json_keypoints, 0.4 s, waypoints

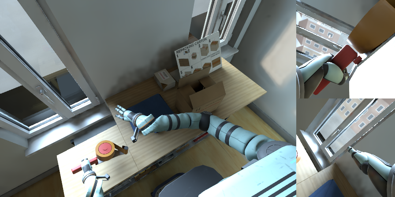R 511 92 275, 30 9 -95, 91 28 31, 24, tips 47 87 62, 23 120 82, 4 127 89. L 479 408 96, 45 31 -84, -89 4 -46, 0, tips 15 -46 88, 17 -29 67, 5 -27 66. Base. Camera 134 123 983, 51 -22 -83, -48 -87 -7
{"right": {"points": [475.2, 81.9, 389.1, 491.3, 86.2, 268.3, 530.8, 98.6, 281.8], "thumb": [46.7, 87.3, 62.3], "index": [22.7, 120.2, 81.7], "middle": [3.5, 126.7, 88.5]}, "left": {"points": [424.7, 370.6, 196.8, 469.8, 408.5, 91.8, 487.5, 407.7, 101.0], "thumb": [14.8, -46.2, 87.5], "index": [16.8, -29.4, 67.4], "middle": [5.0, -26.9, 66.2]}, "base": [0.0, 0.0, 0.000]}

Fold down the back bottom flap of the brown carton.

{"right": {"points": [475.4, 83.0, 389.2, 491.2, 87.2, 268.3, 531.3, 99.7, 282.1], "thumb": [46.2, 86.9, 62.5], "index": [22.7, 120.3, 81.6], "middle": [3.5, 130.0, 84.2]}, "left": {"points": [462.6, 304.1, 225.3, 536.1, 322.2, 131.6, 550.6, 314.9, 143.7], "thumb": [19.1, -61.9, 70.5], "index": [16.0, -27.8, 63.9], "middle": [4.8, -26.0, 63.1]}}
